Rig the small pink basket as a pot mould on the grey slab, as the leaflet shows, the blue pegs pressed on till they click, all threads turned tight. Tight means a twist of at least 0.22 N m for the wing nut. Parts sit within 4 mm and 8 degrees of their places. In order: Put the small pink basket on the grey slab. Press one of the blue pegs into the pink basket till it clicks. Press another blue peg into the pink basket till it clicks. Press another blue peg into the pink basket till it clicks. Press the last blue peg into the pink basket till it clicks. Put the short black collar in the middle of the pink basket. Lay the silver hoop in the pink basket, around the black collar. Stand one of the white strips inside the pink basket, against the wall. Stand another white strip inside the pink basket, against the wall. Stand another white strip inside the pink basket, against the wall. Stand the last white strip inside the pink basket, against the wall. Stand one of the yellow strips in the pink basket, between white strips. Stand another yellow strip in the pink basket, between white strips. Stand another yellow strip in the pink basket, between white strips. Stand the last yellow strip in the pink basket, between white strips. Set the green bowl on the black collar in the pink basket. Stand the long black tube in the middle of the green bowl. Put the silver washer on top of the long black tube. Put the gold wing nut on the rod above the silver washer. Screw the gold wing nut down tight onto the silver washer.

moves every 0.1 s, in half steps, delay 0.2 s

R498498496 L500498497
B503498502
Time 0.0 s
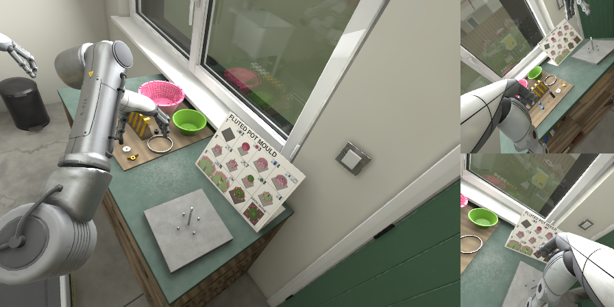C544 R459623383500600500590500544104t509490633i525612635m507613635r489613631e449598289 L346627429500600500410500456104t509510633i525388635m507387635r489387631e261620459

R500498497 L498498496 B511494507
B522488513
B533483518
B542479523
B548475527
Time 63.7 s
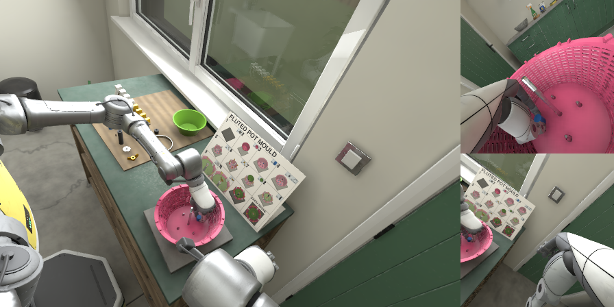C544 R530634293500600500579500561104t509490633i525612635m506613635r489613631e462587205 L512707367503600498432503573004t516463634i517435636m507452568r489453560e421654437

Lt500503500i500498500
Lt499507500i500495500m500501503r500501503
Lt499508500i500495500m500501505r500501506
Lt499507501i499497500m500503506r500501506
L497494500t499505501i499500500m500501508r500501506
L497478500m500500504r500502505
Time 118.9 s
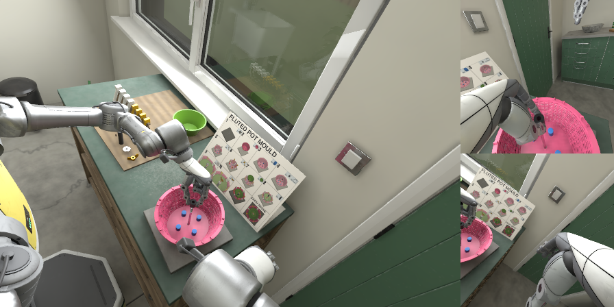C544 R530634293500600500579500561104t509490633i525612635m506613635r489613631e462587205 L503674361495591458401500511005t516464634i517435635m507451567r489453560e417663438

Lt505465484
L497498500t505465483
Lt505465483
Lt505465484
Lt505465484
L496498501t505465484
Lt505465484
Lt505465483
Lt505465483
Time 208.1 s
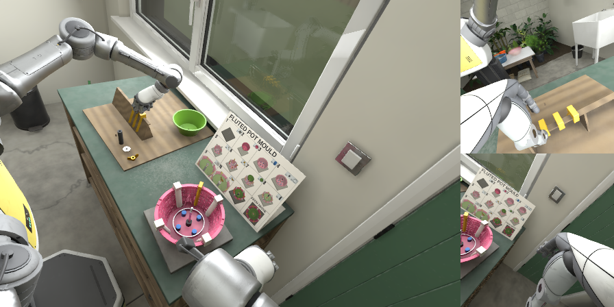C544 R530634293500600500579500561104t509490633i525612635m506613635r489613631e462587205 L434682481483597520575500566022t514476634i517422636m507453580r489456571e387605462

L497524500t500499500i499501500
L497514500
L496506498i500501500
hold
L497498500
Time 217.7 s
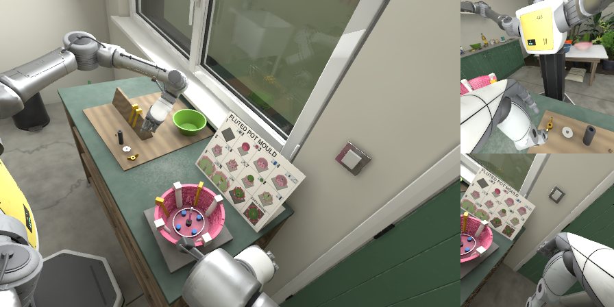C544 R530634293500600500579500561104t509490633i525612635m506613635r489613631e462587205 L444677449458591505516502599021t514475634i517423635m507453580r489457571e389615463

L455508598507554504500e522456482
L461506587507548504500i500499500e517462484
L468506571506540503500e513472488
L474506554506532503500e510480490
L481504538504522502500e510486493
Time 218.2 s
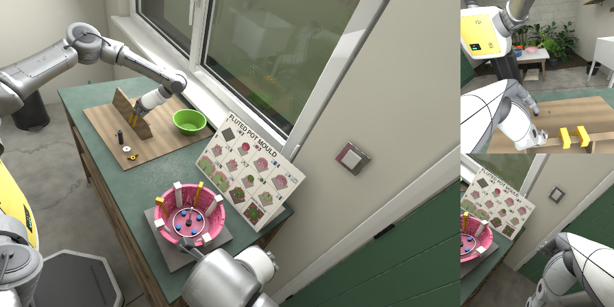C544 R530634293500600500579500561104t509490633i525612635m506613635r489613631e462587205 L432679478462588529562501579022t514476634i517423635m507453580r489457571e393606460

L488502522501514501500e507490493
L493500510e506496495
L496500504
hold
hold
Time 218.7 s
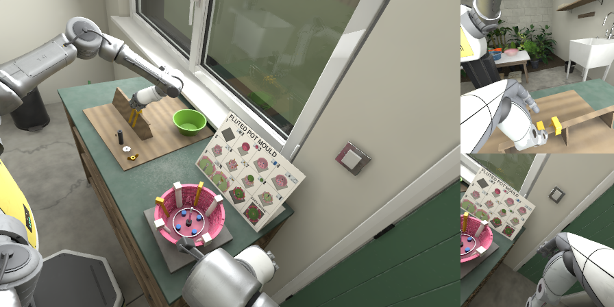C544 R530634293500600500579500561104t509490633i525612635m506613635r489613631e462587205 L428680488467587537575500567022t514476634i517422635m507453580r489457571e394601458

L497512500501504499500
L496524501501508499500t500499500i499501500
L496530501t500496500i500503500
L496532498t501492499i501507499m500500497r500500498
L497524500t500499500i500501500m499500500r500500501
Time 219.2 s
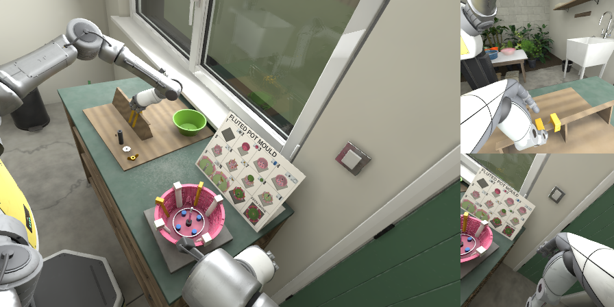C544 R530634293500600500579500561104t509490633i525612635m506613635r489613631e462587205 L428684488468587539577500564022t514475634i516422635m507453580r489457571e394602459

L497514500t500502500m500500501r500500501
Lr500500501
hold
Lt500499500i500501500
L497500500t501495500i500505500
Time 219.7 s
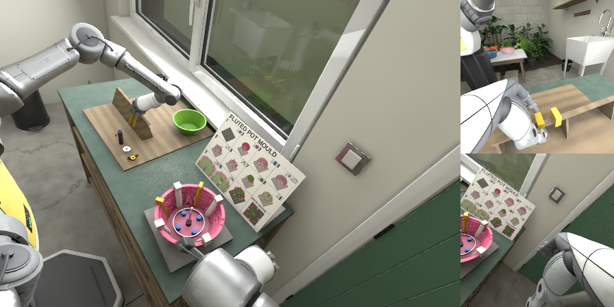C544 R530634293500600500579500561104t509490633i525612635m506613635r489613631e462587205 L428689488468586539577500564019t515474634i517424635m507453580r489457572e394606459

hold
Lt501496500i500505500
Lt501497500i500505500
Lt500501500i500501500
Lt501487496i502514496m500500498r500500498
Lt503473490i504527489m500500496r500500497
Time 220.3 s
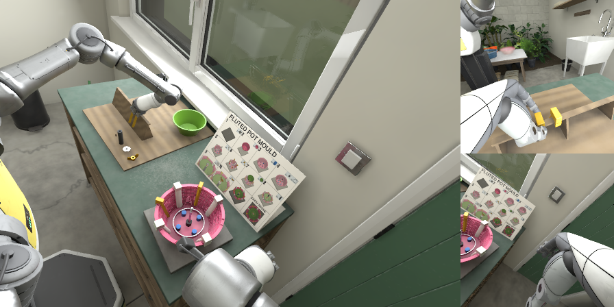C544 R530634293500600500579500561104t509490633i525612635m506613635r489613631e462587205 L428689488468587539577500564012t515469634i517429636m507453580r489457571e394606459

Lt504464485i506534484r500500497
Lt504465485m500500497r500500497
Lt504464485i507534484m500500497r500500497
Lt504465485m500500497r500500497
Lt504465485m500500497r500500497
L497494500t504465484m500500497r500499497
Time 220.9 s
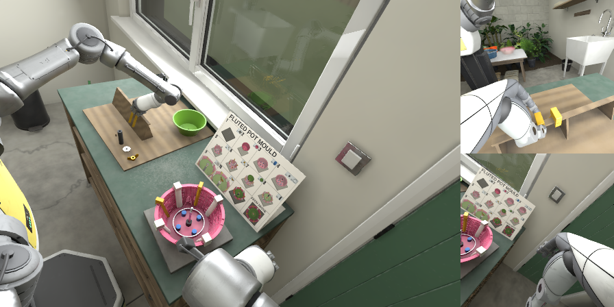C544 R530634293500600500579500561104t509490633i525612635m506613635r489613631e462587205 L428689488468587539577500564009t516467633i516431635m507453576r489457567e394606459

L497478500t504465485m500500497r500499497
L497454500t504465485m500500497r500499497e497474494
L497420500t504465485m500500497r500499498e498448486
L497390500500504500500t504465485m500499497e498428477
L496376498500512500500t504465485r500498499e488424476
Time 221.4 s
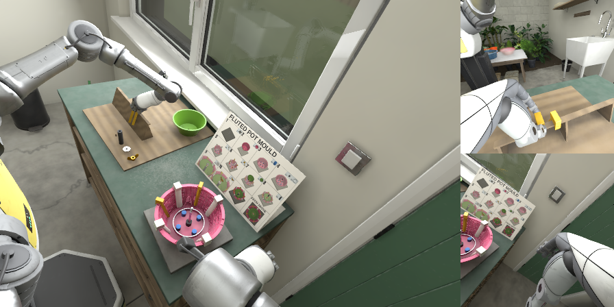C544 R530634293500600500579500561104t509490633i525612635m506613635r489613631e462587205 L428684488468587539577500564009t516467633i516431635m507453571r489455562e393603459

L497378494500522500500t503465485m500499499e481428477
L505398476500532500500t503465485e488424467
L514426454500540503500t503465485e495430463
L526460426500544503500t503465485e502450468
L537490405500546500500t503465485e514468471
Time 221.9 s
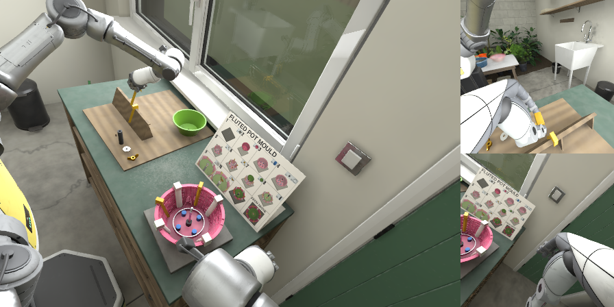C544 R530634293500600500579500561104t509490633i525612635m506613635r489613631e462587205 L429654486476587543586499550010t516467634i516431635m507452568r489453560e388581452

L543504394500546500500t503465485e526476470
L544508389500544500500t503465485e536480466
L543510388499544501500t503465485e544482462
L543510385497544500500t503465485e546486459
L544510387497546500500t503465485e549490456
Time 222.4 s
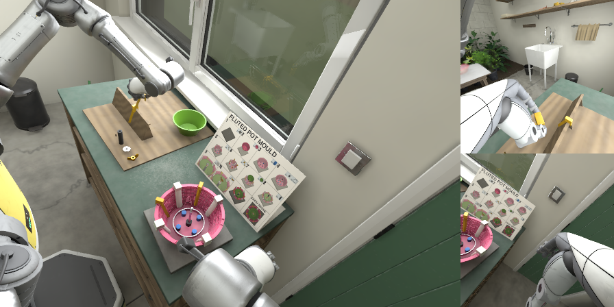C544 R530634293500600500579500561104t509490633i525612635m506613635r489613631e462587205 L440650461496586551600499509010t516467634i516431635m507452568r489453560e392570443

L544510387497546500500t503465485e552494453
L544512387497544500500t503465485e552496451
L546510388499546499500t503465485e554498446
L546510388499546499500t503465485e553500445
L544510389497546500500t503465485e553502442
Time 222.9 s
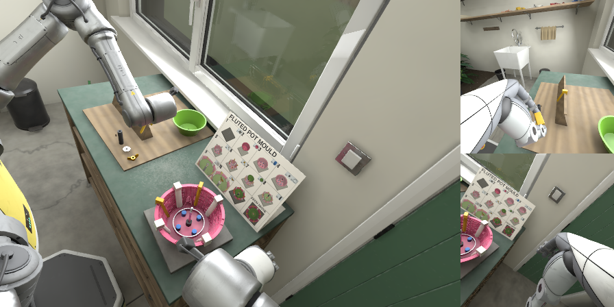C544 R530634293500600500579500561104t509490633i525612635m506613635r489613631e462587205 L454653430517586548594500466010t516467634i516431635m507452568r489453560e405567430

L544510389497546500500t503465485e550506439
L546510388499546499500t503465485e548508438
L546510388499546499500t503465485e546512438
L547510387497546500500t503465485e543514440
L548510388497546500500t503465485e540516440
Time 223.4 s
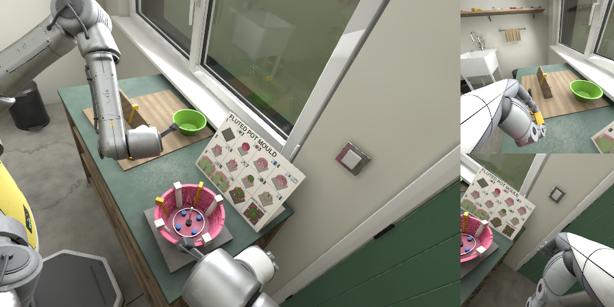C544 R530634293500600500579500561104t509490633i525612635m506613635r489613631e462587205 L467656399535586536571501430010t516467634i516431635m507452568r489453560e418567413

L547508390499548499500t503465485e537518440
L547508390499548499500t502465485e534520443
L547508390497546497500t502465485e531522443
L550510390497546497500t502465485e534534454
L548510391499548499500t502465485e544568483
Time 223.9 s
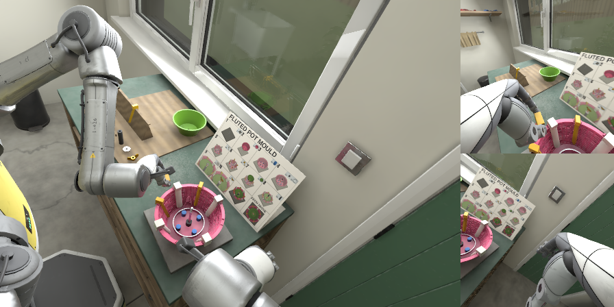C544 R530634293500600500579500561104t509490633i525612635m506613635r489613631e462587205 L481659367546587518535501406010t516467634i516431635m507452568r489453560e429570396

L547512395497548500500t502465485e551596501
L542520408496546498500t502465485e547602506
L529548440497538497500t502465485
L512560472499526496500t502465485
L502536493t502465485
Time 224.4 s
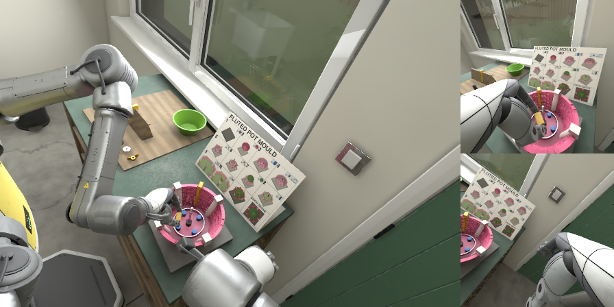C544 R530634293500600500579500561104t509490633i525612635m506613635r489613631e462587205 L494663338548588497492500400010t516467634i516431635m507452568r489453560e440588390

L497508500497504497500t502465485e501504501
Lt502465485e499498501
Lt502465485
L499502501t502465485
L500512500t502465485
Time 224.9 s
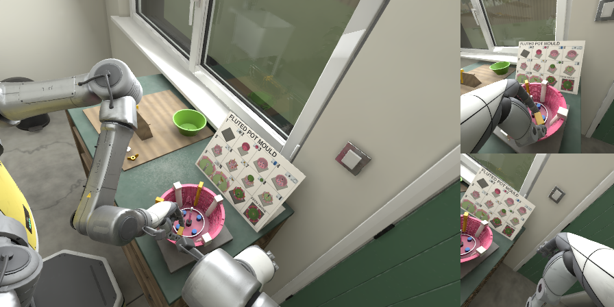C544 R530634293500600500579500561104t509490633i525612635m506613635r489613631e462587205 L496671334549587490480500402010t516467634i516431635m507452568r489453560e442594390

L499526499500502497500t502465485
L496536496502504496500t502465485e513538496
L496540496t502465485e514546498
L499536499500502497500t502465485e511542500
L497528500t502465485e508536500
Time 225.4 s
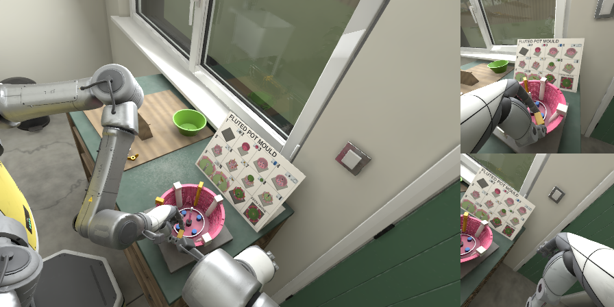C544 R530634293500600500579500561104t509490633i525612635m506613635r489613631e462587205 L496676333550586490479501402010t516467634i516431635m507452568r489453560e444598389

L496520501t502465485e506526500
L497516503t502465485e504518499
L497514503t502465485e503512497
L497510503t501465485e501508499
Lt501465485e501508499
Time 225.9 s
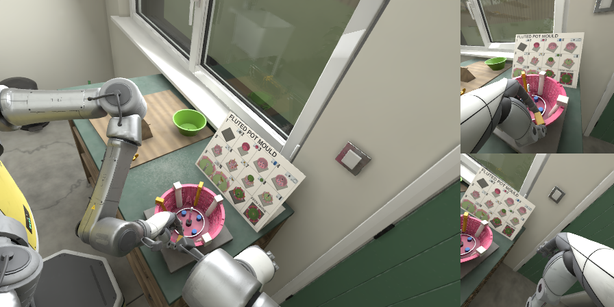C544 R530634293500600500579500561104t509490633i525612635m506613635r489613631e462587205 L496684333551586490478501402010t516467634i516431635m507452568r489453560e446606390

L499498501t501465485
Lt501465485
Lt501465485
Lt501473490i505527490
Lt500490498i502510498
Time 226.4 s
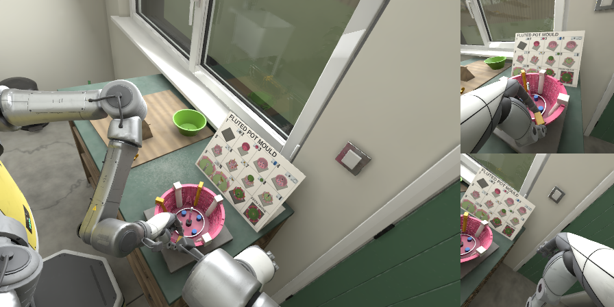C544 R530634293500600500579500561104t509490633i525612635m506613635r489613631e462587205 L497686334551586489478501402010t516467634i516431635m507452568r489453560e446607390

Lt500501500i499500500
Li499500500
Lt500500499i499499499
Lt500500499
Lt500502500i499498500
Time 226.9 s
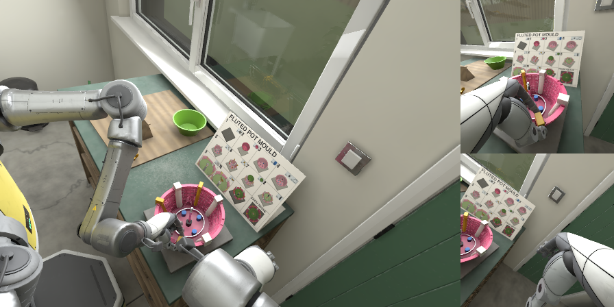C544 R530634293500600500579500561104t509490633i525612635m506613635r489613631e462587205 L497686334551586489478501402013t515470634i517429636m507452568r489453560e446607390

Lt500504500i500496500
L497496500
L497478500i500498500m500501504r500502503e496474493
L496458504500494500500m500502507r500503507e493464496
L488446517501470501500m500502508r500503507e499492496
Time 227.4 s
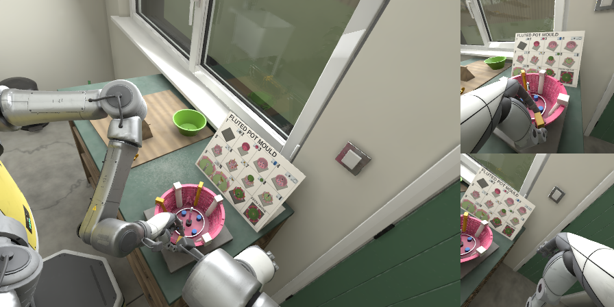C544 R530634293500600500579500561104t509490633i525612635m506613635r489613631e462587205 L497685334550586489478501402019t515473633i516425635m507452568r489453560e446607390

L482446531501442504500t500500501i500501500m499500509r500501508e503506486
L473464547500430508500t500501501i500500501e503502483
L469486560500426508500i500500501m500500502e500498492
L466496568498426507500i499500500m500499501e497484494
L465498571498426507500i500501499e492464494
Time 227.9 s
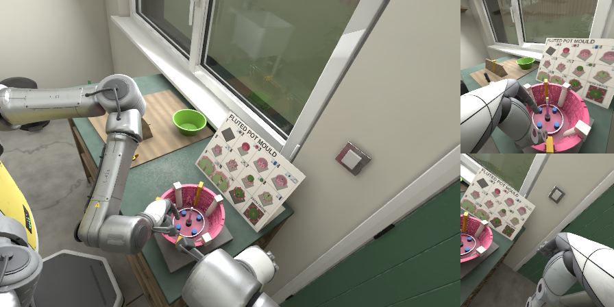C544 R530634293500600500579500561104t509490633i525612635m506613635r489613631e462587205 L492674343547588510520501402019t514474634i516424636m506453580r489456571e445603388

L465498574497424508500e487454495
L465498574496424507500i500499500e486454497
L468496574496424507500i500499500e484458504
L468496574494426505500e488480525
L467498575493426504500e489500552
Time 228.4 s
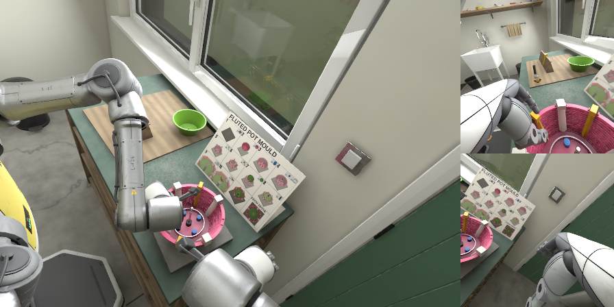C544 R530634293500600500579500561104t509490633i525612635m506613635r489613631e462587205 L483674363526590534578501438020t514475634i516424635m507453580r489456571e442593389

L467500578491426503500e487508568
L468500580493426501500e482508574
L467498578493426501500e475506579
L467498578493424501500e468506583
L465498580493426498500e461506587
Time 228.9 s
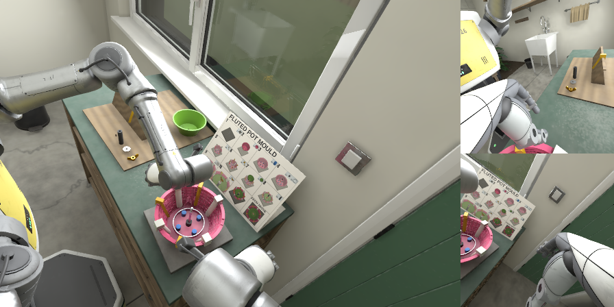C544 R530634293500600500579500561104t509490633i525612635m506613635r489613631e462587205 L474674384499593536600500503020t514475634i517424635m507453580r489456571e437590404

L465500580493426498500e451502588
L464500578493426498500e442500587
L465498580493428496500e434506593
L462498580495428494500t500501500e415530611
L462498580497428494500e398546616
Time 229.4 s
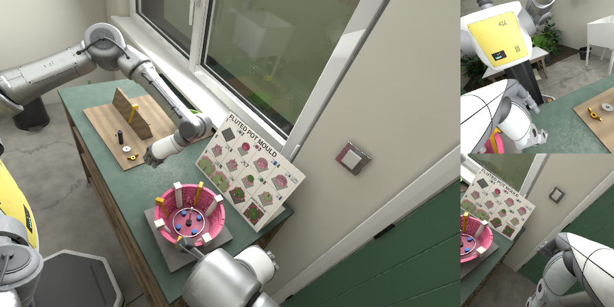C544 R530634293500600500579500561104t509490633i525612635m506613635r489613631e462587205 L464674405479595522574501567020t514475634i517424635m507453580r489456571e424589428

L462500580497428494500e392548604
L462500580496428493500
L461500578497428491500
L461498575499428493500e382512553
L460498577499428493500
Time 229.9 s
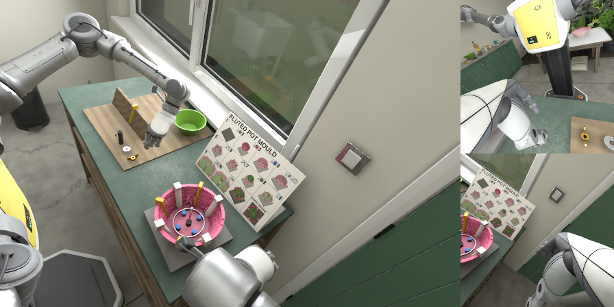C544 R530634293500600500579500561104t509490633i525612635m506613635r489613631e462587205 L454674426477597503514500599021t514475634i517424635m507453580r489456571e396597456

L461498578502428493500
L461498578503428492500i500499500
L460498577504428493500e391484507
L461498575504428493500e400480499
L463498574506428495500e405482493
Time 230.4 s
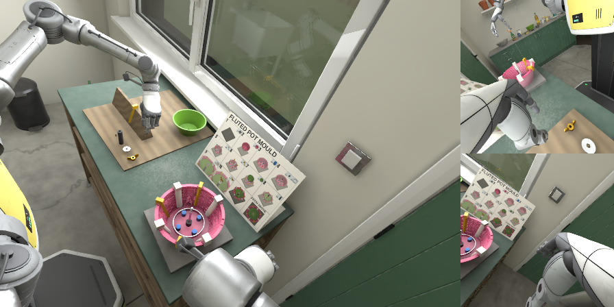C544 R530634293500600500579500561104t509490633i525612635m506613635r489613631e462587205 L444675447485598490447500585021t514475634i517423635m507453580r489456571e363597466

L461500575507428496500e411484488
L461500575507428496500e420482482
L461498572507428496500t500501500e428480480
L461498572510428499500
L461500572511428500500e442494483
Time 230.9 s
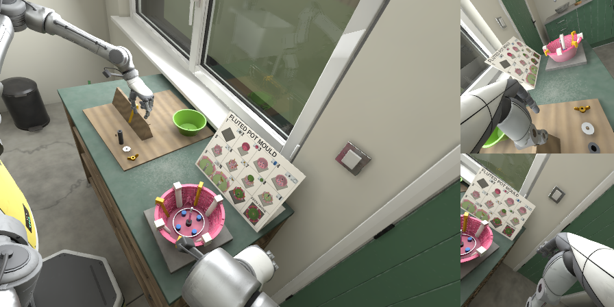C544 R530634293500600500579500561104t509490633i525612635m506613635r489613631e462587205 L435675468497599489405500531022t514475634i517423635m507453580r489456571e337592464

L465500571510428499500e445520491
L467500567508430500500e451536497
L471506560510438502500e470530501
L474514552510446502500e489518503
L482518539507456502500
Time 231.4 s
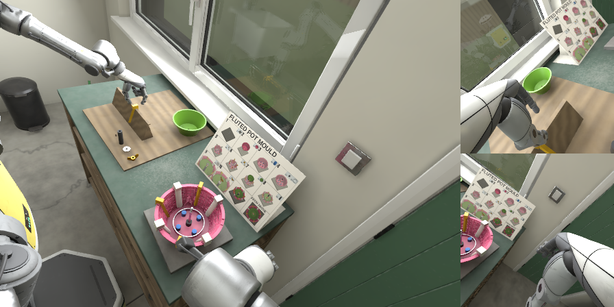C544 R530634293500600500579500561104t509490633i525612635m506613635r489613631e462587205 L425675487501600495406499465022t514476634i517423635m507453580r489456571e321594460

L487520526506464503500
L491516517504476502500
L495510510503486500500
L496504504
hold
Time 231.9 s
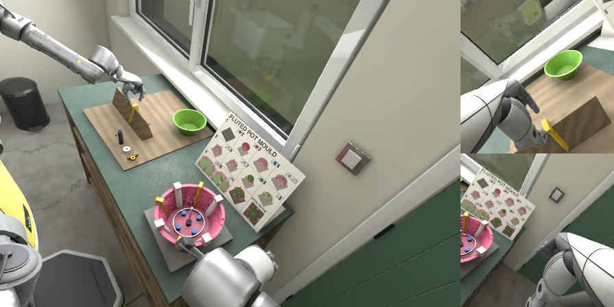C544 R530634293500600500579500561104t509490633i525612635m506613635r489613631e462587205 L421680496501600499424500435022t514476634i517423635m507453580r489456571e320598461

hold
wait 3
L500498497
hold
hold
hold
